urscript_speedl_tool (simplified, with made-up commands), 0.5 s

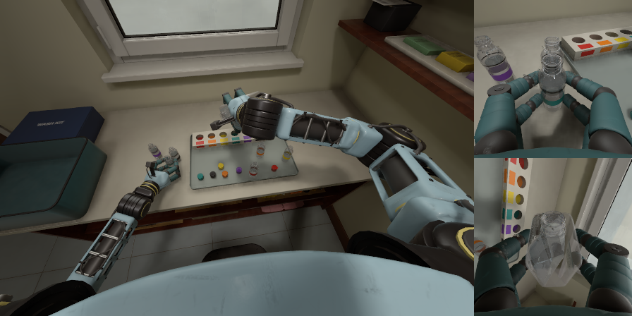R -6 330 401, -23 56 79, -33 -81 48, 50, tips 19 -33 131, 19 33 131, -19 33 131, -19 -33 131. L -274 562 346, 16 38 91, 99 1 -17, 22, tips 19 19 130, 19 -20 130, -19 -21 131, -19 21 130. Base. Head -8 56. Camera 603, 0 83 56, 100 0 0

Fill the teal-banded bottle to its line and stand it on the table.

right: speedl(in_tool([-0.006, 0.028, -0.020, 0.04, 0.07, 0.09]), a=5)
right: rq_move(175)
right: set_thumb([0.000, 0.000, 0.000])
right: set_index([0.000, 0.000, 0.000])
right: set_middle([0.000, 0.000, 0.000])
right: set_ring([0.000, 0.000, 0.000])
left: speedl(in_tool([0.000, -0.001, -0.002, 0.00, 0.00, 0.00]), a=5)
left: rq_move(236)
left: set_thumb([0.000, 0.029, 0.011])
left: set_index([0.000, -0.034, 0.016])
left: set_middle([0.000, -0.034, 0.016])
left: set_ring([0.000, 0.031, 0.014])
set_base([0.000, 0.000, 0.000])
set_head([0.00, 0.00])
